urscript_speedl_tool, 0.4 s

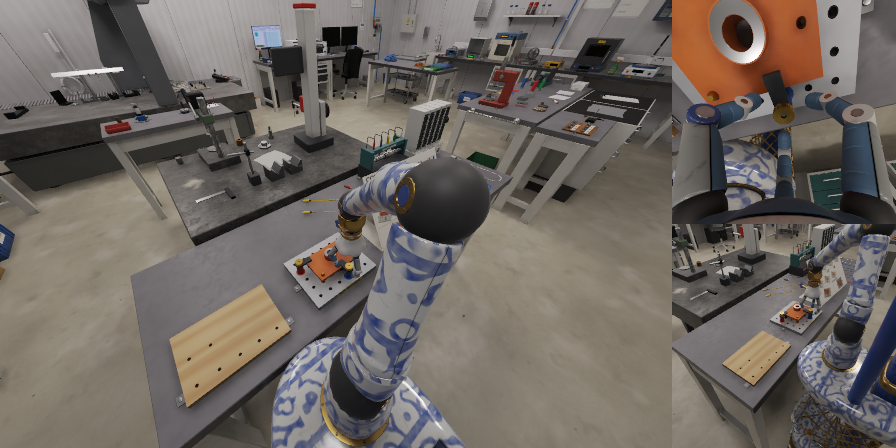R 44 604 449, 1 100 0, 99 -1 -12, 57, tips 0 -37 146, 31 18 147, -31 19 147. Base. Camera 685, 0 68 73, 100 0 0

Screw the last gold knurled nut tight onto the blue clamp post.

speedl(in_tool([0.000, 0.000, -0.017, 0.00, 0.00, 0.00]), a=5)
rq_move(148)
set_thumb([0.000, 0.000, 0.000])
set_index([0.000, 0.000, 0.000])
set_middle([0.000, 0.000, 0.000])
set_base([0.000, 0.000, 0.000])
